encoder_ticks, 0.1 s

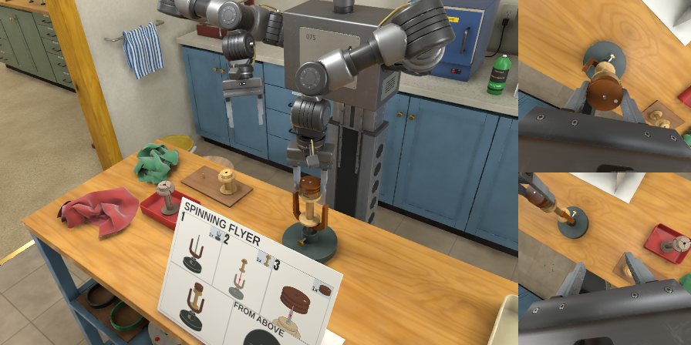R joints 117 22 -95 123 -67 1 -28, 478 -55 1160, 31 29 -91, 69 -72 0, 72. L joints 122 20 -129 103 -57 23 -167, 532 199 1075, 0 0 -100, 40 -92 0, 54. Torso joints 797. Camera 1250 666 1736, -61 -54 -58, -63 77 -6
3375,2295,964,3452,1282,2063,1726,72,3436,2281,576,3224,1397,2309,144,54,797

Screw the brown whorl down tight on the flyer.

3375,2295,964,3452,1282,2063,1726,72,3430,2284,585,3222,1387,2306,214,66,797
